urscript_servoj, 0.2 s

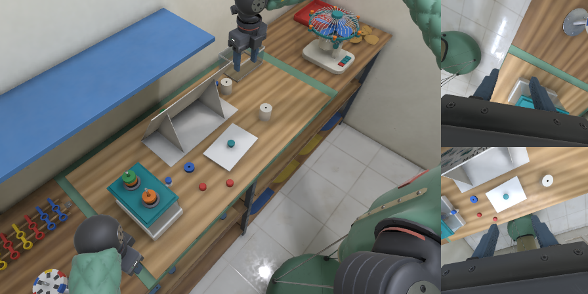R joints 106 35 -95 108 -77 89 -106, 715 -52 418, 0 1 -100, -4 -100 -1, 60. L joints 117 98 -119 129 85 -89 -38, 493 556 251, 0 0 -100, 94 34 0, 56. Torso joints 774. Base. Camera 206 489 1021, 43 -37 -82, -65 -76 0
servoj([1.8451, 0.6103, -1.6664, 1.8807, -1.3384, 1.5514, -1.8459]) # right
rq_move(116) # right
servoj([2.0340, 1.7102, -2.0837, 2.2470, 1.4804, -1.5616, -0.6659]) # left
rq_move(124) # left
set_torso([0.774])
set_base([0.000, 0.000, 0.0000])

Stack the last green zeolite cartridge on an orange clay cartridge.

servoj([1.8284, 0.6404, -1.6784, 1.8099, -1.3641, 1.5696, -1.9115]) # right
servoj([2.0338, 1.7105, -2.0838, 2.2456, 1.4805, -1.5616, -0.6676]) # left
set_base([0.000, 0.000, -0.0003])
